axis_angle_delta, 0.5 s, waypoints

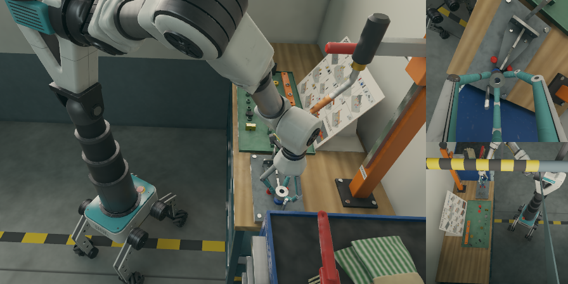R 99 -693 859, 11 -1 -99, 45 -89 6, 33, tips 0 -22 199, 19 12 199, -21 12 199. Base. Camera -432 -735 1583, 61 33 -72, 49 -87 2

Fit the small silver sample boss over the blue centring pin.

position: 0.0 0.1 -0.2; rotation: 0.73 0.56 0.39 0.4; gripper: 1.9; thumb: 0.0 1.5 -0.4; index: -2.0 -1.2 -0.7; middle: 2.0 -1.2 -0.7
base: 0.0 0.0 0.0
